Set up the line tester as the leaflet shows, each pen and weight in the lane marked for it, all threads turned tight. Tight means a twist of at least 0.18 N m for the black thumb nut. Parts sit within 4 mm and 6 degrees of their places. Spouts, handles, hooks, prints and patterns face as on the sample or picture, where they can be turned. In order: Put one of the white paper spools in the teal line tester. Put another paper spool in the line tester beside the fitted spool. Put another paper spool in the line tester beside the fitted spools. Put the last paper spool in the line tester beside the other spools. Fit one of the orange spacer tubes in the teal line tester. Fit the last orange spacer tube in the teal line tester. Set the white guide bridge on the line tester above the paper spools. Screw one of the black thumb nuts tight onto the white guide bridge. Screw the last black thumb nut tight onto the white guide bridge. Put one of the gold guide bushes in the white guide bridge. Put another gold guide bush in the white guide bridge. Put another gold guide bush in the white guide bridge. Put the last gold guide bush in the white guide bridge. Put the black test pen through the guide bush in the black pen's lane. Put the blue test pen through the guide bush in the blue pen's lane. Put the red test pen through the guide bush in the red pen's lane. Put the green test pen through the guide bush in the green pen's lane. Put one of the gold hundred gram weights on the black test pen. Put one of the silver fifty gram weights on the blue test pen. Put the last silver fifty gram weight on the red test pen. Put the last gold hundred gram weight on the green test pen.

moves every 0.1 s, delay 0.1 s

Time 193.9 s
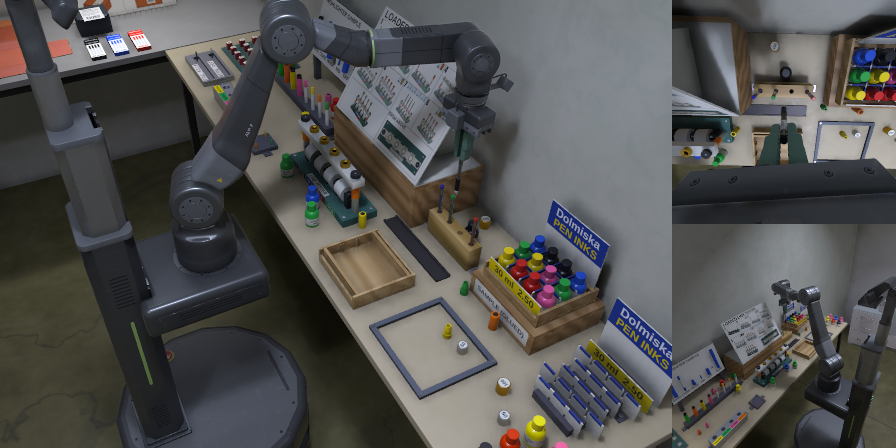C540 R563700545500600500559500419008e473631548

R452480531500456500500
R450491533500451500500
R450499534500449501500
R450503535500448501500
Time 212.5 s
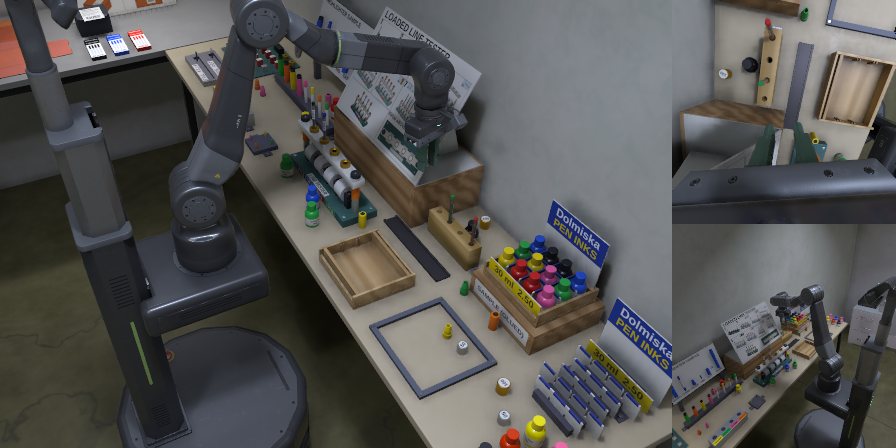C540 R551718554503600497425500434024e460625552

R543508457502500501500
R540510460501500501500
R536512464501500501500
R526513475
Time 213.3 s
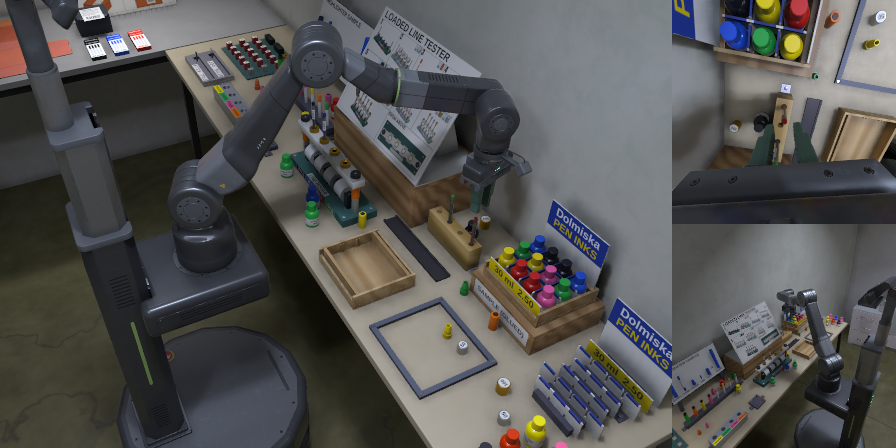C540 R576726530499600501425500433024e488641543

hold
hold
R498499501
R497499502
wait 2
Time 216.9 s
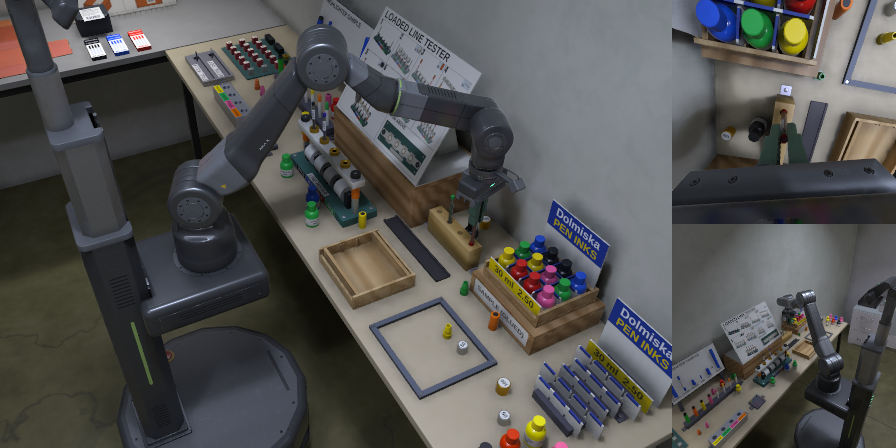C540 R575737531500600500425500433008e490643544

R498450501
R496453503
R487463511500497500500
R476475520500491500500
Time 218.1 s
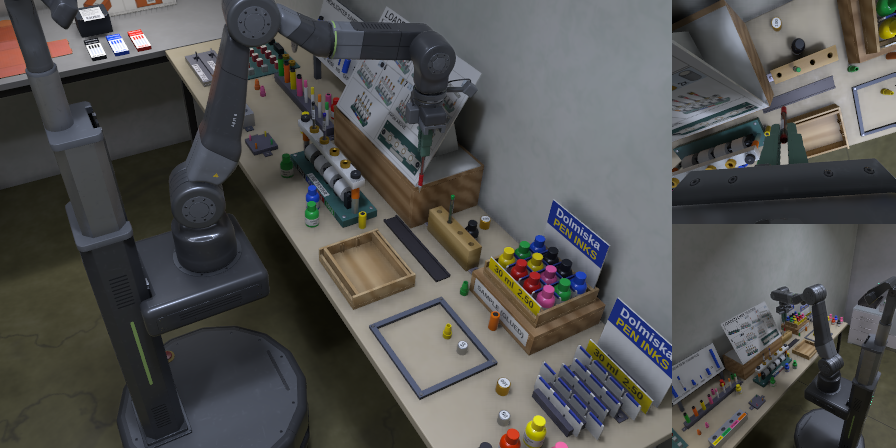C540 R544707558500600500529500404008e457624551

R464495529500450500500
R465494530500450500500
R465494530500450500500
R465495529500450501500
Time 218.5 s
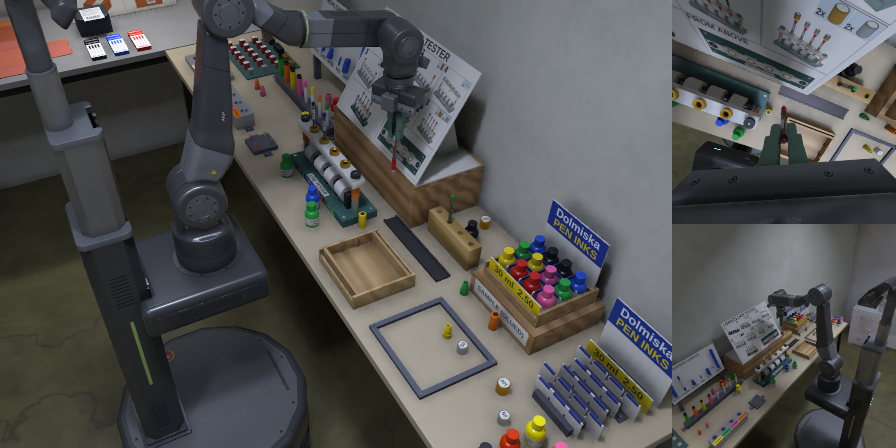C540 R529705570500600499586499449008e444620552

R465495529500450501500
R465495530500450500500
R463495531500450500500
R461496533500453501500
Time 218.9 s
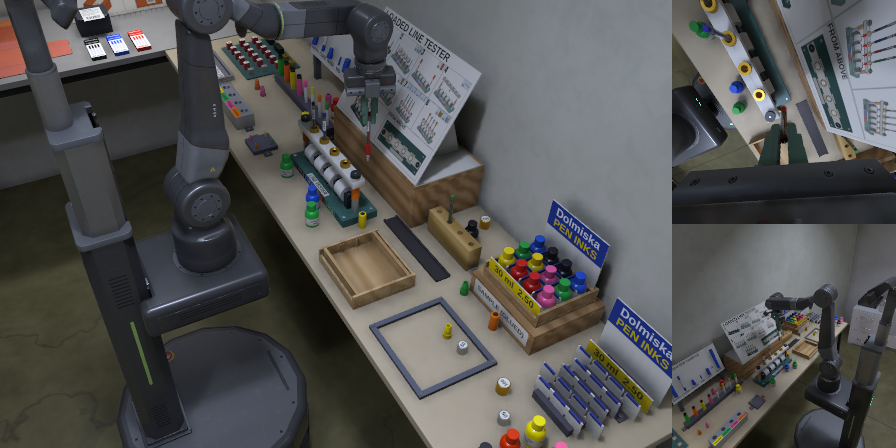C540 R514704583501600499598499521008e433618550

R460497533500463501500
R463500531500475500500
R472504523500486500500
R483507514
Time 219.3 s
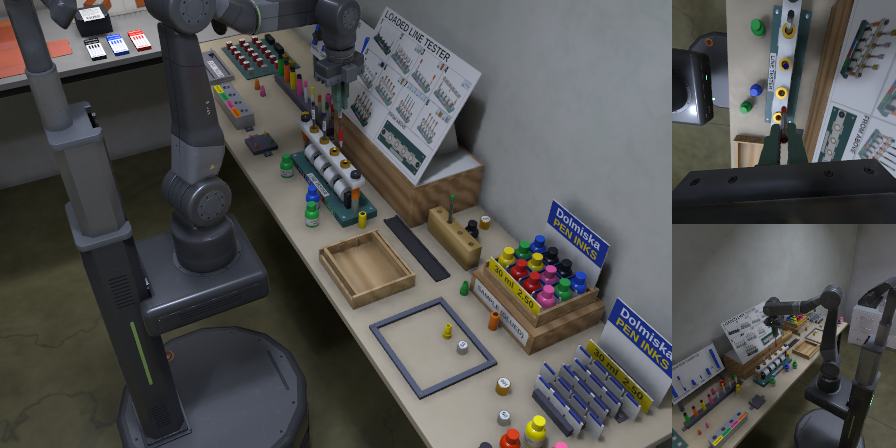C540 R498703597501600498576500565008e425617548

R493506506
hold
R500500500
hold
hold
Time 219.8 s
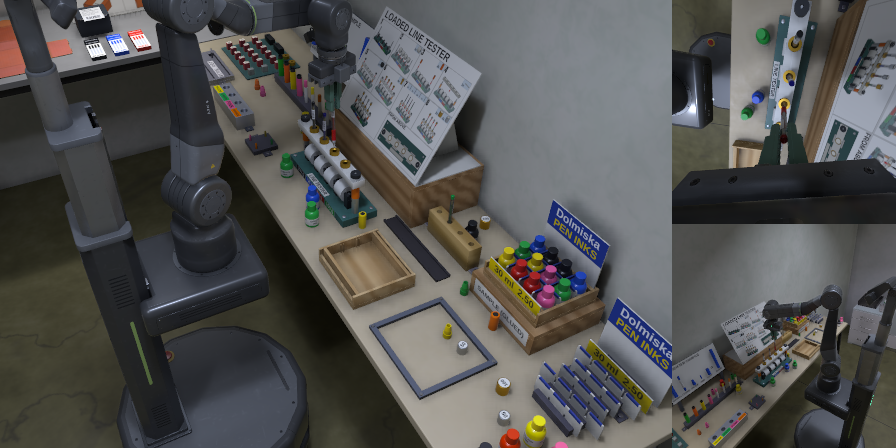C540 R495705600501600499575500566008e425617548

hold
R501500499
R501500498
hold
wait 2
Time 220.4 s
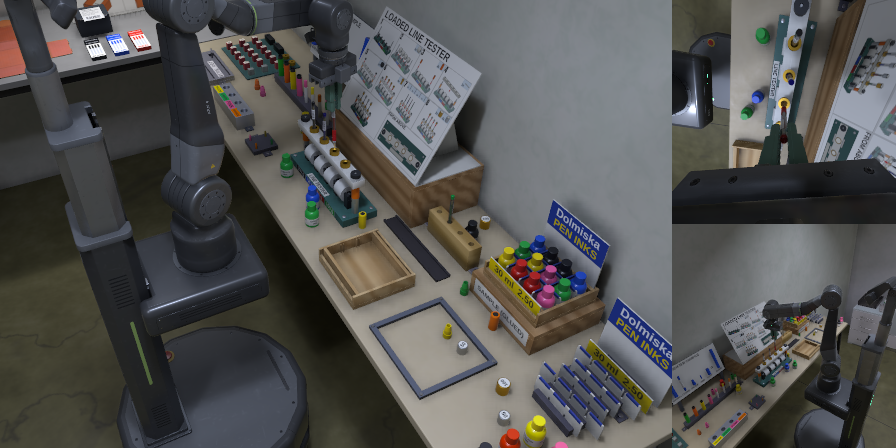C540 R495705599501600499575500566008e425617548

R501507499502500501500
R502514499503499502500
R501518499
R500518500
R500518500
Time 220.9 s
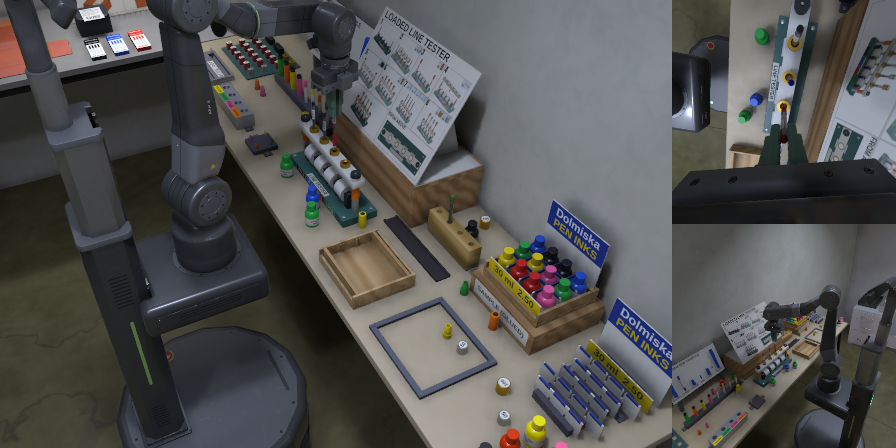C540 R496709599499600501574500567008e426617549

R500518500
R499518500
R499517500
R500514500
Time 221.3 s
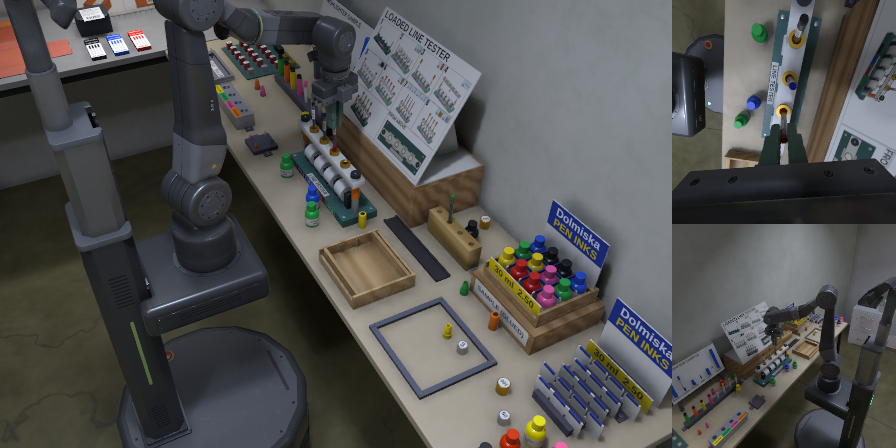C540 R496718599499600501574500567008e429617552

R500510499
R500505499
hold
hold
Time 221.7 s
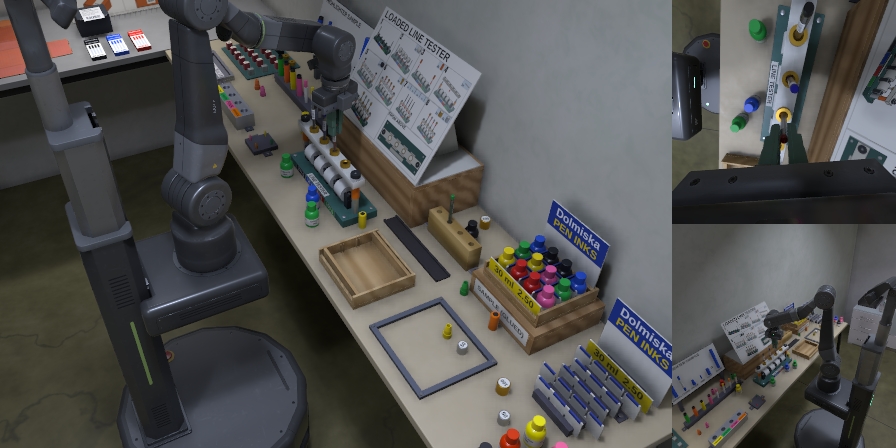C540 R496722599499600501574500567008e430618553

R500500500
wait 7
R500500500500500500515
hold
hold
hold
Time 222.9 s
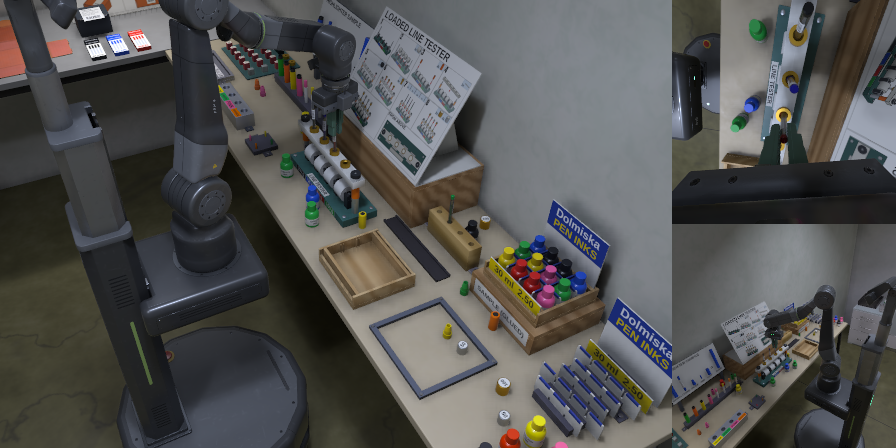C540 R496722599499600501574500567008e430618553

hold
hold
R500498498
R504493494
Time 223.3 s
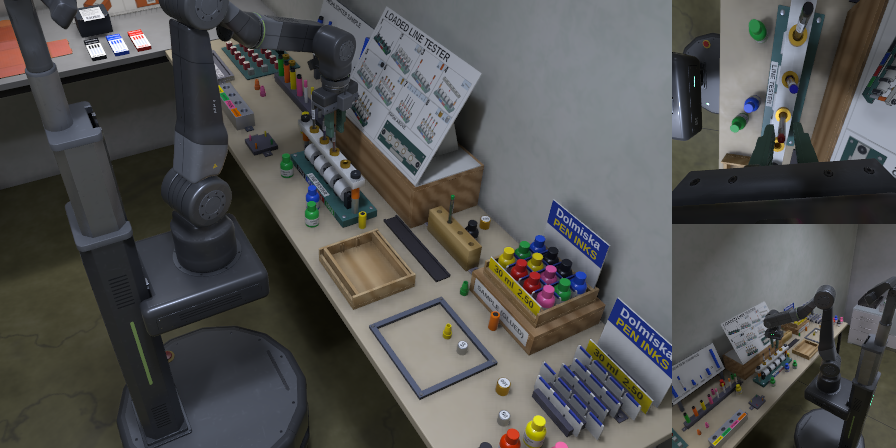C540 R496722599499600501574500567023e430618553

R510489486501500500500
R521490472
R531494460
R538499454
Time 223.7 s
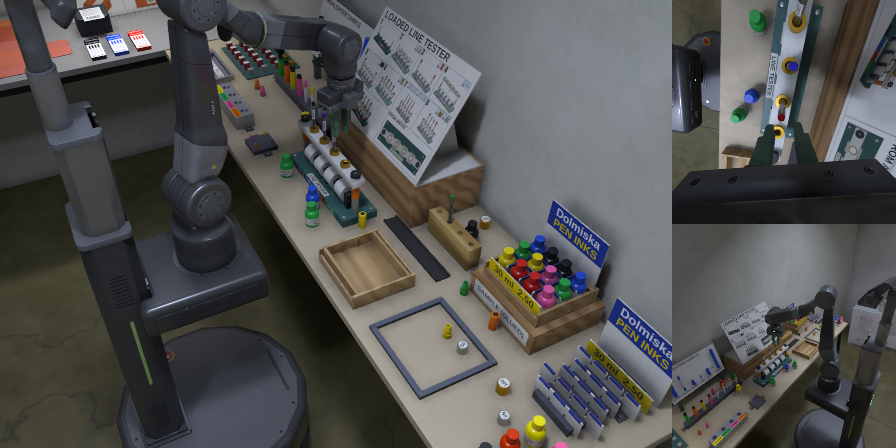C540 R501719593499600502574499567023e430617551

R542503454499500499500
R546504456
R549504460
R553503465
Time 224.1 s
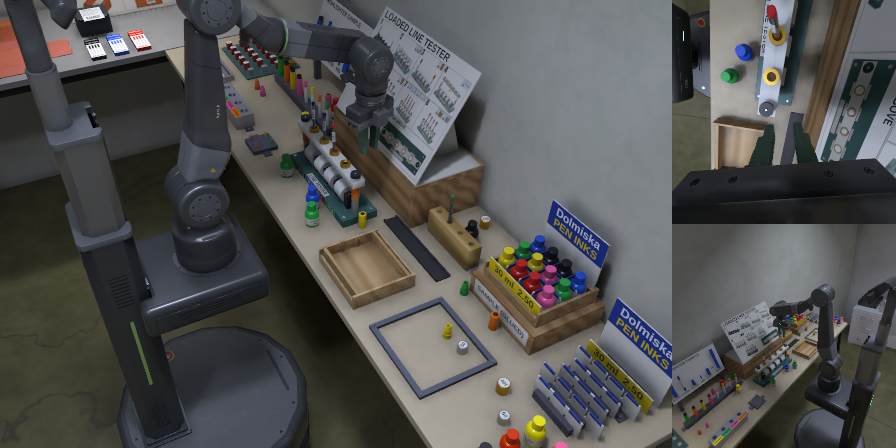C540 R519719574499600502574499567023e439619551

R556503469
R558503472
R558504474499500499500
R555506477
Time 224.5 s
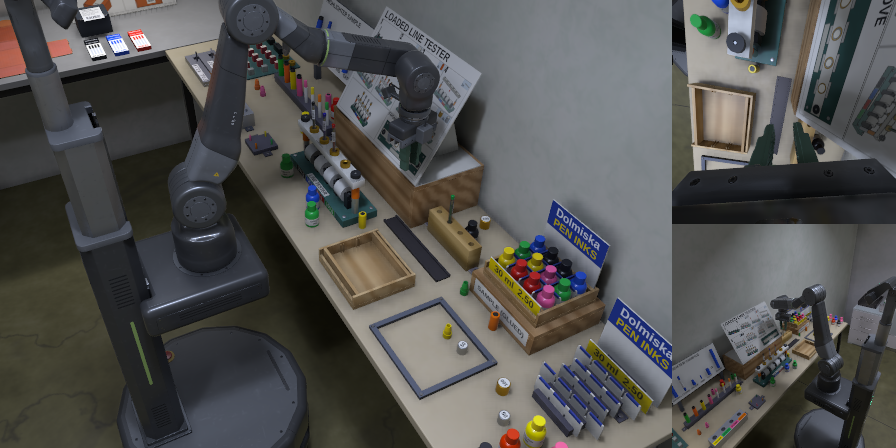C540 R542721560499600502574499567023e458624552

R549507480
R535509486
R520510491
R508506497
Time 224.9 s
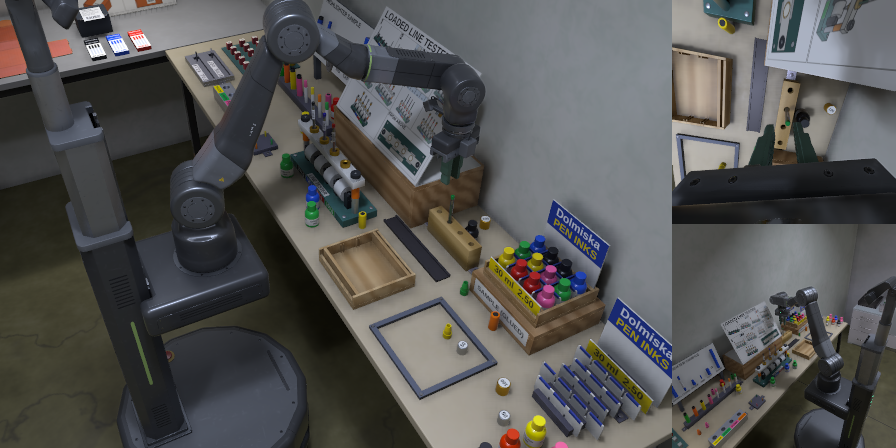C540 R563724551499600501574500567023e476633552

hold
hold
hold
hold
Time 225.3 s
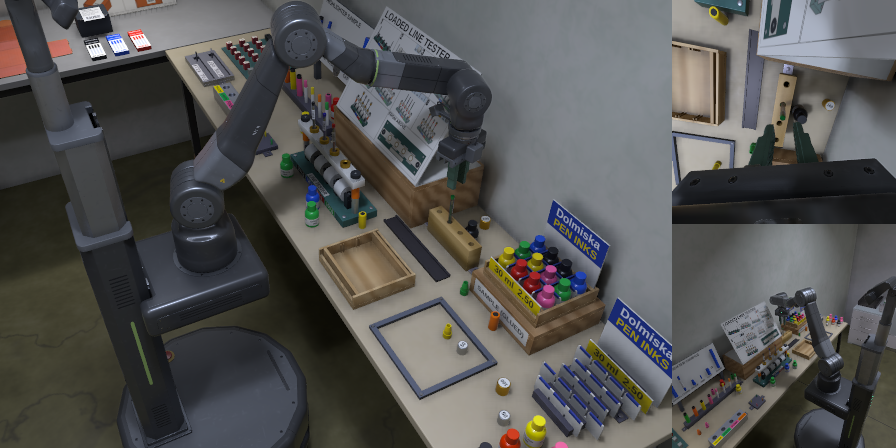C540 R565726551500600501574499567023e478635551

hold
R498499501
hold
R498499501
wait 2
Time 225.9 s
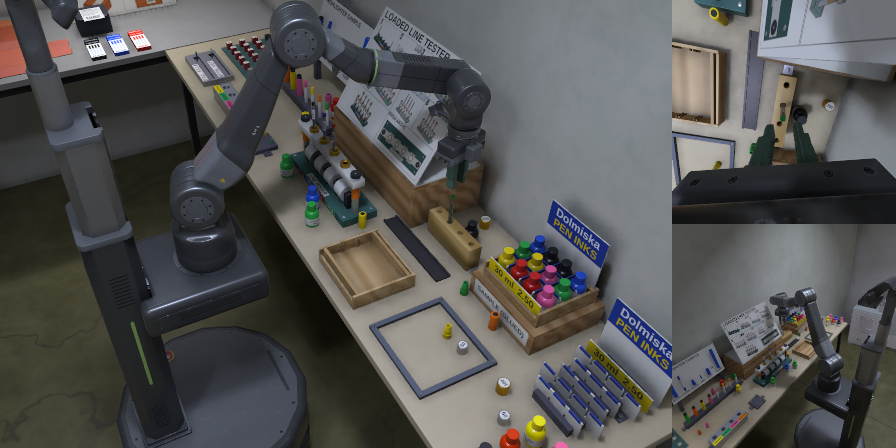C540 R565726551500600501574499567023e478635552

R499501500
R498508500499501500500
R498518500
R499526500
R499528500
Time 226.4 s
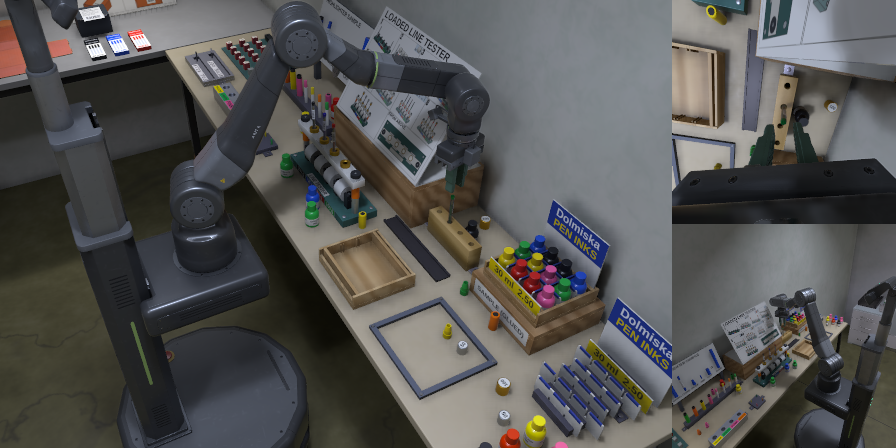C540 R565730551500600500575500566023e479636552

R499524500
R498517500
R499508500
hold
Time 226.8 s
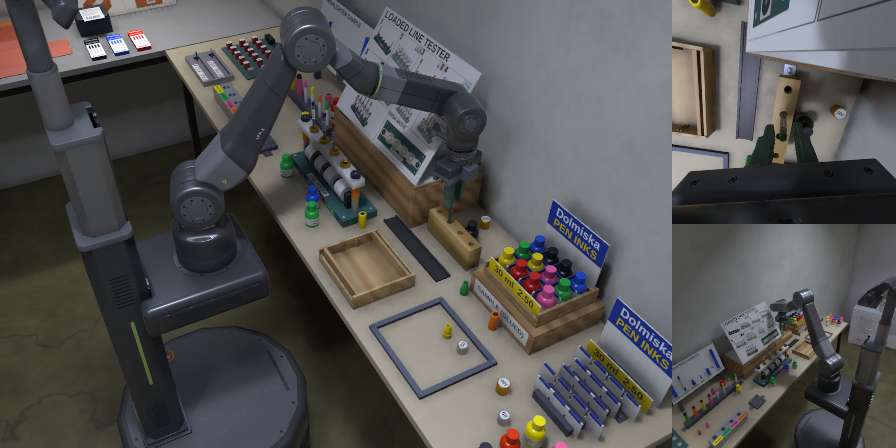C540 R565740551500600500575500566023e483638553

R499499500
hold
R498499500499500500497
hold
hold
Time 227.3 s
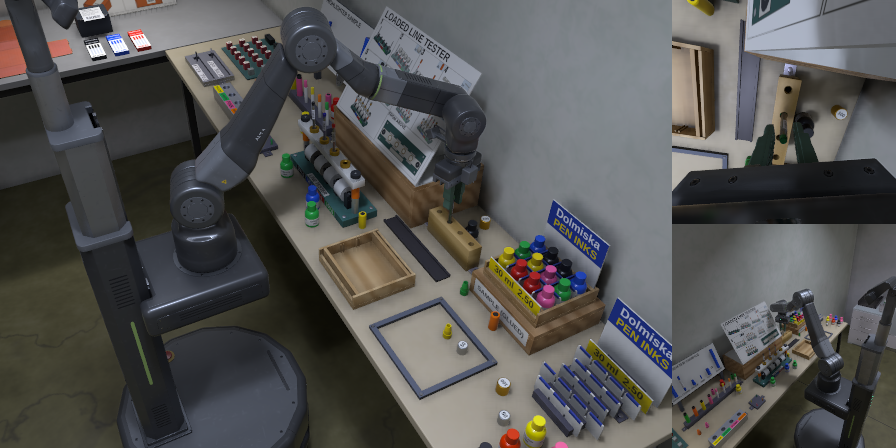C540 R565741551500600499575500566023e483638553

hold
R499499500500500500497
hold
R499499500500500500497
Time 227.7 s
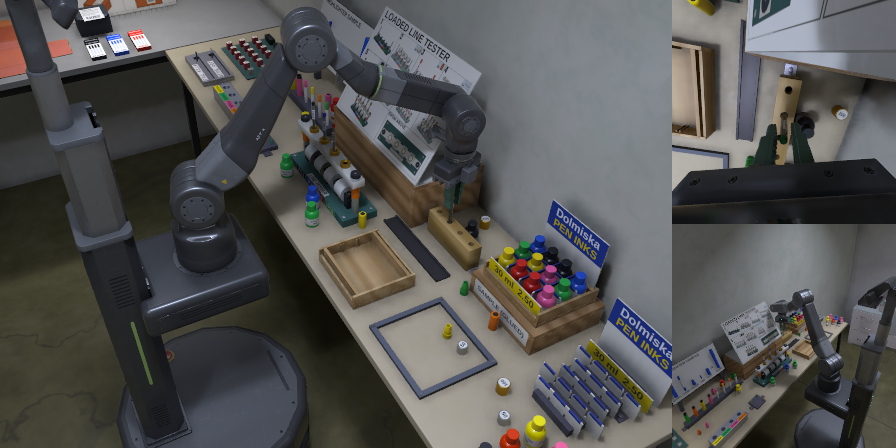C540 R565741551500600499575501566017e483638553

hold
R499499500500500500497
hold
R499500500500500499497
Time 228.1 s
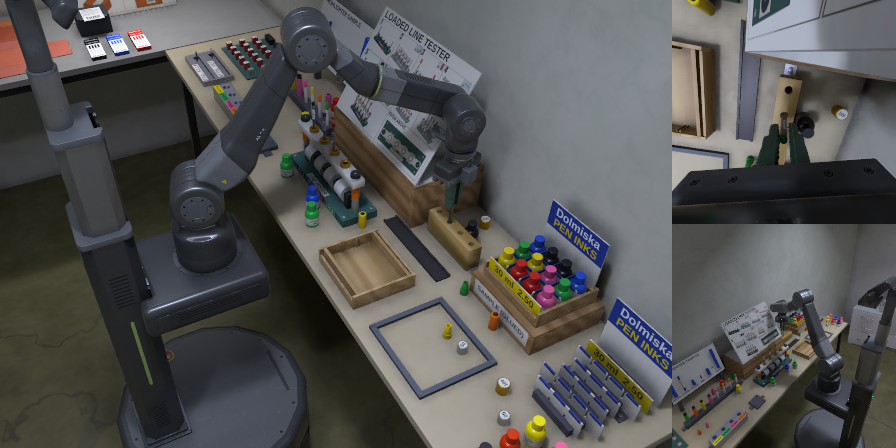C540 R565741551500600499575501566011e483638553

hold
R499500500500500500497
hold
R499498500
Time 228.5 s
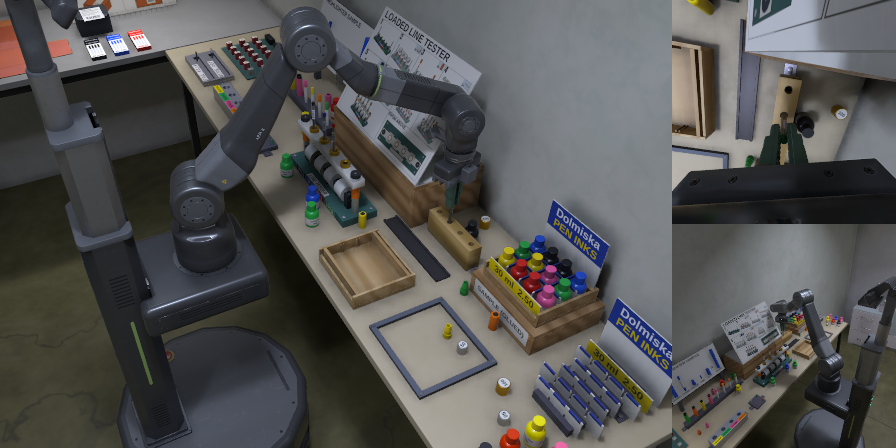C540 R565741551500600499575500566009e483638553

R499491500
R499480501
R499465501
R499453501
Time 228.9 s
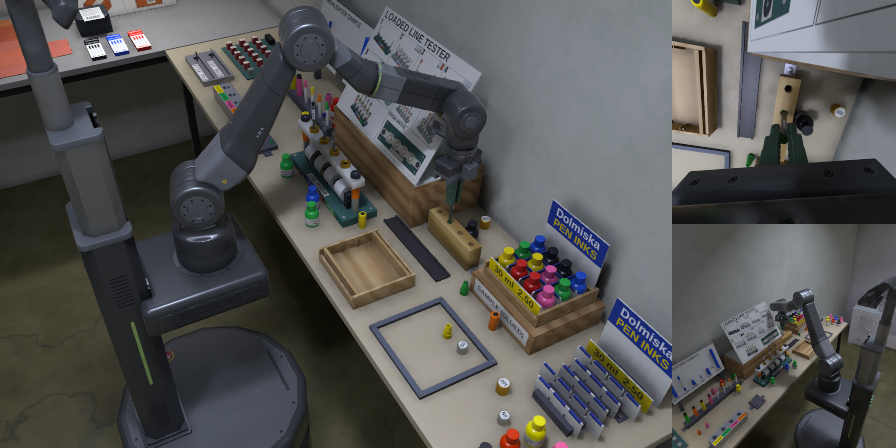C540 R565737551500600499575501566008e482637553

R498447501
R495448502501502500500
R484457508501510500500
R473468515500521500500
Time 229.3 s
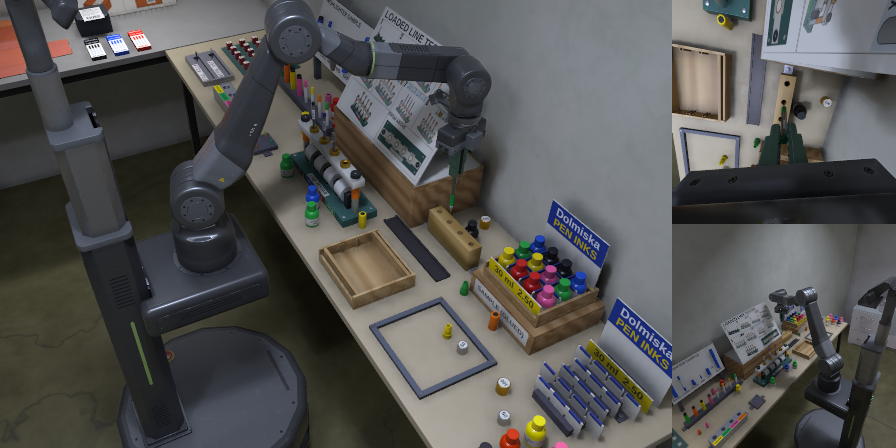C540 R564716551500600500576500565008e475633551

R467479519500535500500
R467487519500545500500
R469492517500550500500
R471494516500551500500
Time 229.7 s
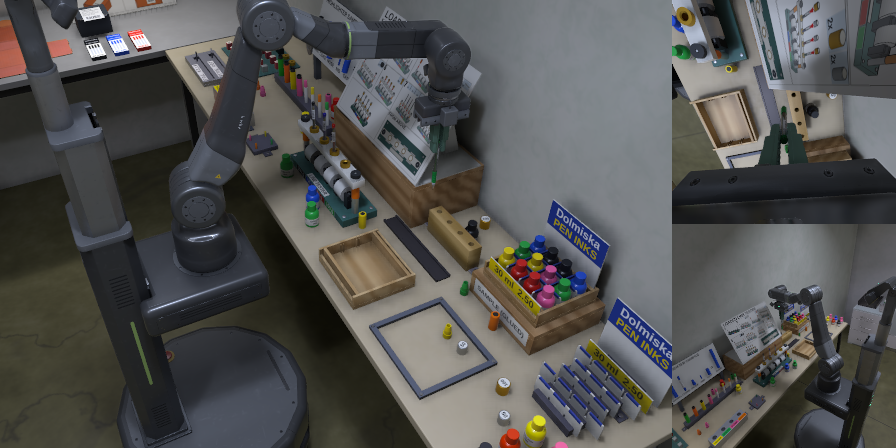C540 R552706558500600500597500524008e462626552

R471495516500551500500
R471496516500551500500
R471496516500552500500
R471496515500552500500
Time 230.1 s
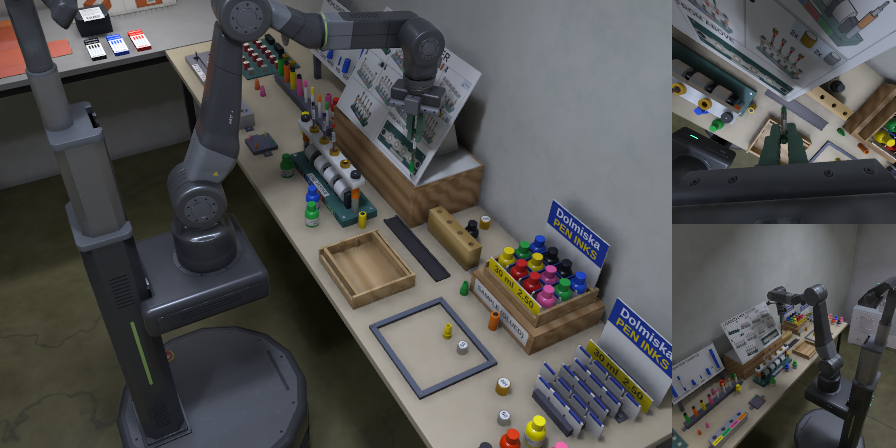C540 R540704565501600499587499451008e451622552

R471497515501551500500
R471497516501551500500
R471497516500551500500
R471497516500551500500
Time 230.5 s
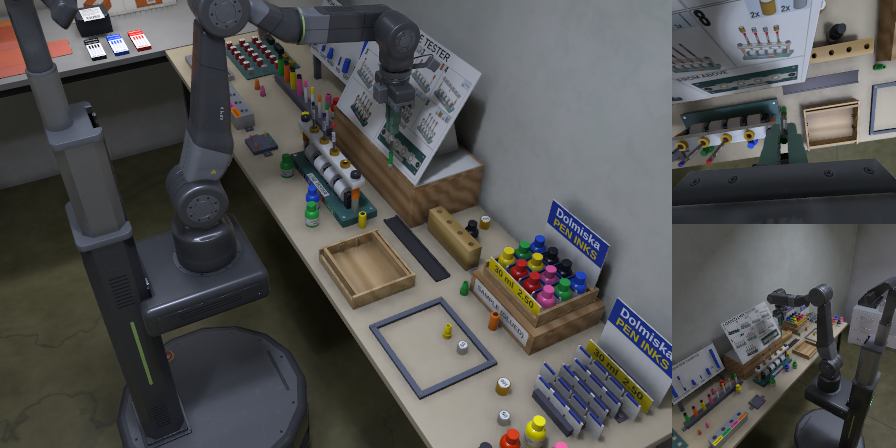C540 R528703572500600500529499404008e441619551

R471497516500552500500
R469497516500551500500
R465499518501546499500
R463502520501538499500
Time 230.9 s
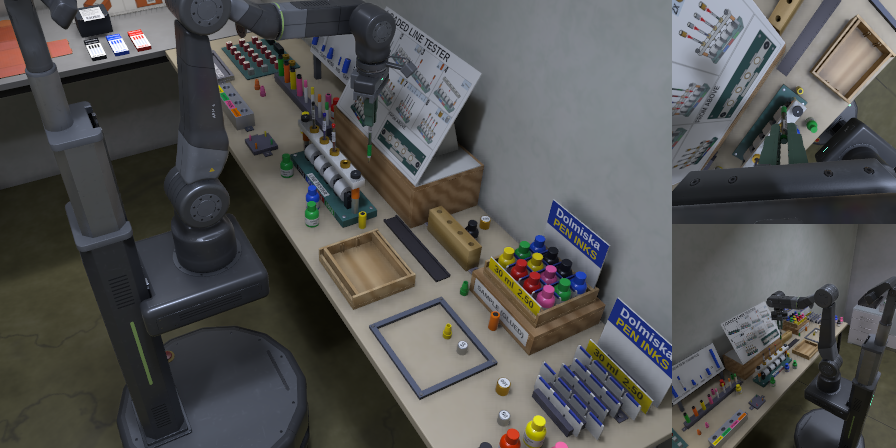C540 R515702579500600499455499411008e432617549

R470505516500524500500
R482507510500510501500
R492506505
R497502501501501500500
